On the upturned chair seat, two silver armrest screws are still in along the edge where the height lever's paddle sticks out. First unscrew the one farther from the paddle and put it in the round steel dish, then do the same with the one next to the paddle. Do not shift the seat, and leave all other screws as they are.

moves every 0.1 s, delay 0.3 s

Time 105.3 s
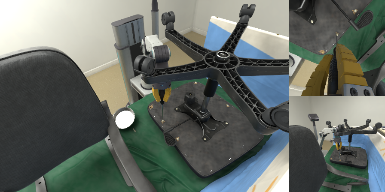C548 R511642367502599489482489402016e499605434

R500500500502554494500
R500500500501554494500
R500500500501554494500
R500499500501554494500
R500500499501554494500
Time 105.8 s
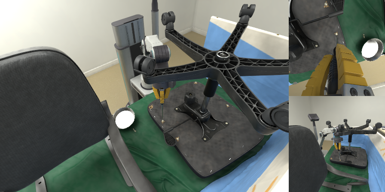C548 R510642367502599489407498464016e500605434

R500500500500554494500
R500500500500554493500
R500499500500554493500
R500500500501554493500
R500500500501554493500
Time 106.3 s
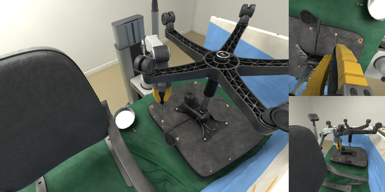C548 R510642367502599489420508560016e499605435

R500500500501554493500
R500499499501550493500
R500499499501531496500
R500500500
R500500500500502500500
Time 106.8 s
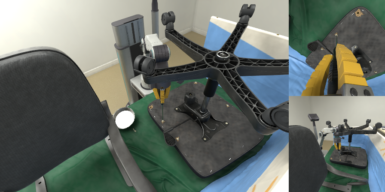C548 R511642367502599487500513599016e499604436

R500500500
hold
hold
R500501499
R500502499
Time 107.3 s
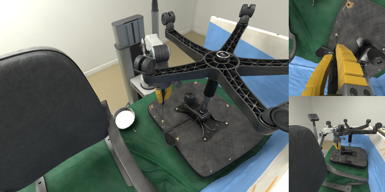C548 R511642367502599487538511592016e499604436

R500505499
R500506499500496500500
R500504500500477503500
R500502500499457506500
R500502499499447507500
R500503499500444507500
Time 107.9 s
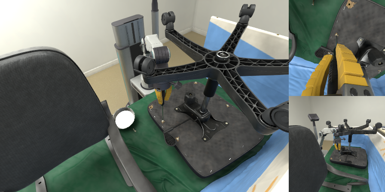C548 R511644366502599487536511593016e499604436

R500503499500444507500
R500503500500444507500
R500503500500444507500
R500503500500443507500
R500503500500443507500
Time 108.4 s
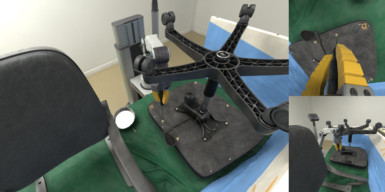C548 R511644366502599487447512584016e499604436

R500503500500444507500
R500503500501444507500
R499503500501444507500
R499503501500443507500
R499503501500443507500
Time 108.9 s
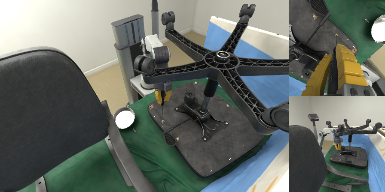C548 R511644366502599487400503506016e499604436

R499503501500444507500
R499503500500444507500
R499503500500444507500
R499504500500444507500
R499504500500443507500
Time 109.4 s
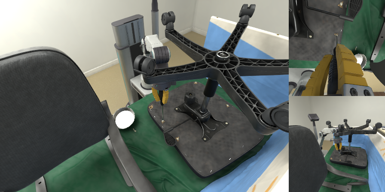C548 R511644366502599487453490412016e499604436

R499504500499443507500
R499504500499444507500
R499504500499444507500
R499504499499444508500
R499504499499447507500
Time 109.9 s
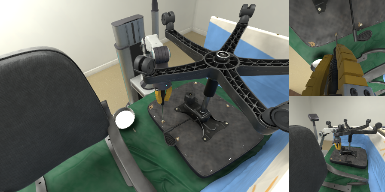C548 R511644366502599487543487411016e499604436

R499504499500466505500
hold
hold
hold
R499499499501505500500
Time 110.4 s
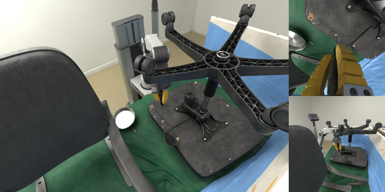C548 R511643366502599486599496489016e499604437

R499495500501513499500
R499494500501529496500
R500497500502545494500
R500500500502552494500
R500500500502554494500
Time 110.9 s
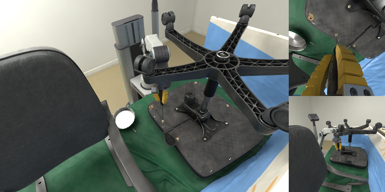C548 R511643366502599487598496481016e499604436

R500499500502554494500
R500500500502554494500
R500500500502554494500
R500500500502554494500
R500500500502554494500
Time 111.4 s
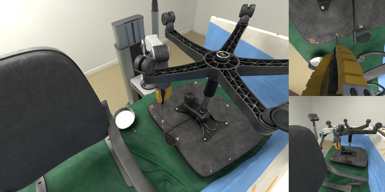C548 R510642366502599488542489410016e499605435

R500500500501554494500
R500500500501554494500
R500500500501554494500
R500500500501554494500
R500500500501554494500
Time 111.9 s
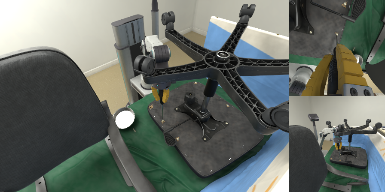C548 R510642366502599489445492417016e499605434

R500499500501554494500
R500499500501554494500
R500500500501554494500
R500500500501554494500
R500500500500554493500
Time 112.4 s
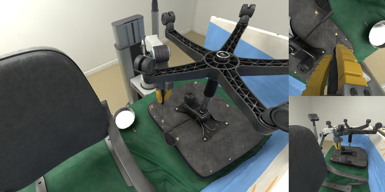C548 R510642366502599489400502503016e499605435

R500499500500554493500
R500499500501554493500
R500500499501554493500
R500500499501554493500
R500500500501550493500
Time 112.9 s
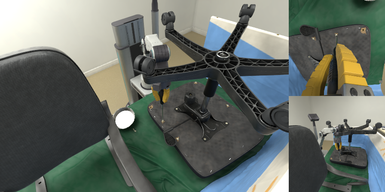C548 R511642367502599487451512586016e499604436

R500500500501531496500
R500500500500511499500
R500500500500502500500
hold
R500500500500500500500
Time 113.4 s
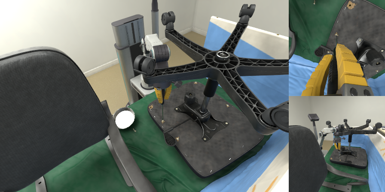C548 R511642366502599487536511593016e499604436

hold
R500502499
R500504499
R500506499500497500500
R500504500500477503500
R500502500499456506500
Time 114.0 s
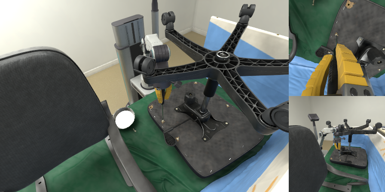C548 R511642366502599487538511592016e499604436

R500502499499447507500
R500502499500445507500
R500502499500444507500
R500502500500443507500
R500502500500443507500
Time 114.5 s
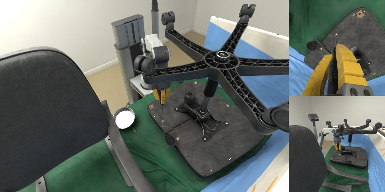C548 R511644366502599487486514598016e499604437

R500502500500444507500
R500502501500444507500
R500502501500444507500
R500502501500444507500
R499502501501443507500
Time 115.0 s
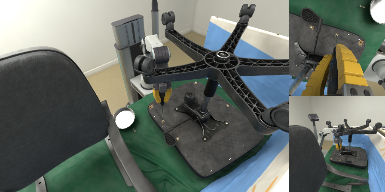C548 R511643366502599487407507537016e499605436

R499503501501443507500
R499503501500444507500
R499503501500444507500
R500503500500444507500
R500503500500444507500
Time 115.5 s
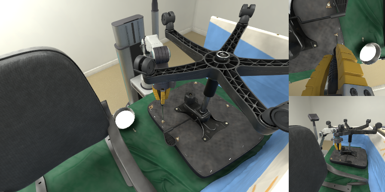C548 R511643366502599488421494439016e499605436

R499503500500443507500
R499503500500443507500
R499503500500444507500
R499503500499444507500
R499503500499444507500
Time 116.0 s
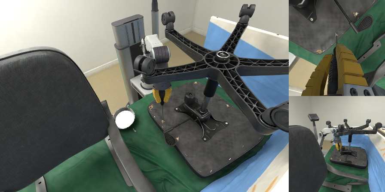C548 R511643366502599487513487402016e499604436

R499503500499444507500
R499503500499447507500
R499503500500466505500
hold
hold
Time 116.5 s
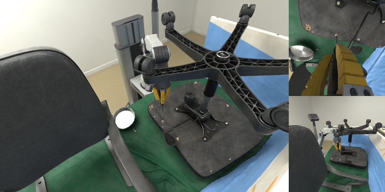C548 R511643366502599487592493462016e499604436

R499503499501499500500
hold
R499502499501500500500
R499498500501505499500
R499494501501513498500
R499494501501529496500
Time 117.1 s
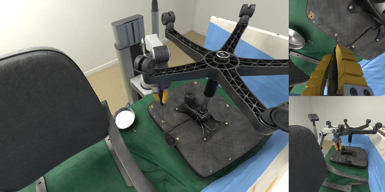C548 R511643366502599487599497491016e499604436

R500498500502545494500
R500500500502553494500
R500500500502554494500
R500499500502554494500
R500499500502554494500
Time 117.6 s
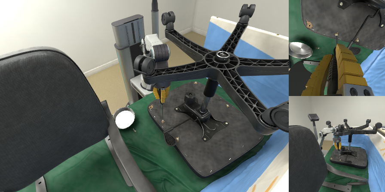C548 R510642367502599487587492451016e499605435

R500500500502554494500
R500500500502554494500
R500500500501554494500
R500500500501554494500
R500500500501554494500
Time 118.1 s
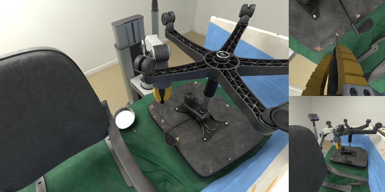C548 R510641367502599489513489401016e499605434

R500500499502554494500
R500500500501554494500
R500500500501554494500
R501499500501554494500
R501500500501554494500
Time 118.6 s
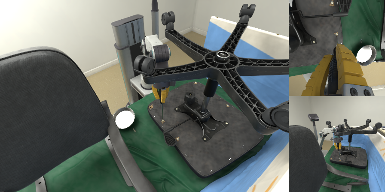C548 R510642367502599489416496446016e500605434

R500500500501554494500
R500499500501554494500
R500500500500554493500
R500500500500554493500
R500499500501554493500
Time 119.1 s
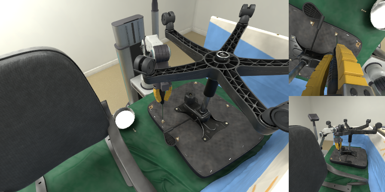C548 R511642367502599489410507543016e500605434

R500499499501554493500
R500500499501554493500
R499500500501550493500
R499500500501531496500
R499500500500511499500
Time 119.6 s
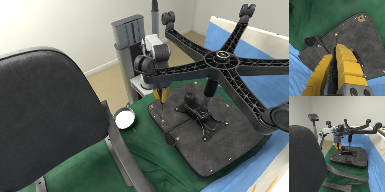C548 R511642366502599487490513599016e499605435

R500500500500502500500
hold
hold
R500502499
R500503499
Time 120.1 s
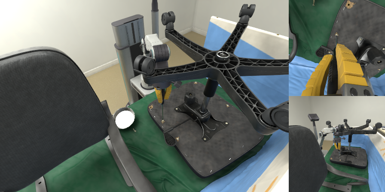C548 R511642366502599487538511592016e499604436

R500505499
R500506499500496500500
R500504499499477503500
R500502499499457506500
R500502499499447507500
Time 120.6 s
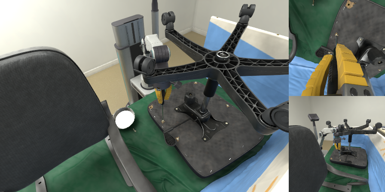C548 R511643366502599487538511592016e499604436

R500502499499444507500
R500502500500444507500
R500502500500444507500
R500503500500443507500
R500503500500443507500
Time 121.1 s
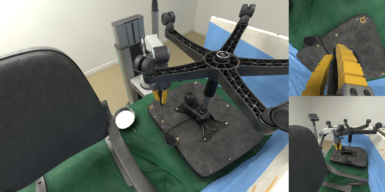C548 R511643366502599487465513593016e499604436

R500503500500444507500
R500503500501444507500
R500503500501444507500
R500503501500443507500
R499503501500443507500
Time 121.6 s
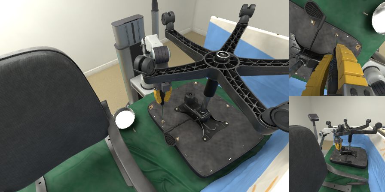C548 R511643366502599487402504517016e499604436

R499503500500444507500
R499503500501444507500
R499503500500443507500
R499503501500443507500
R499503500500444507500
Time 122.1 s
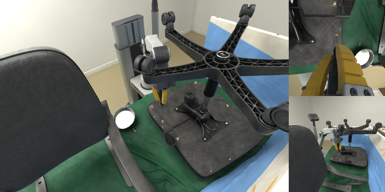C548 R511643366502599487435492424016e499605435

R499503500500444507500
R499503500499444507500
R499503500499444507500
R499503499499443507500
R499503499499443507500
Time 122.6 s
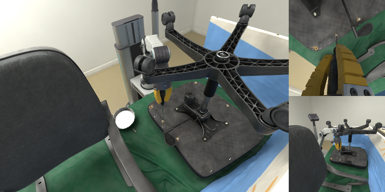C548 R511643366502599487533487407016e499605435

R499504499499448507500
R499504499499467504500
R499504499500487502500
hold
hold
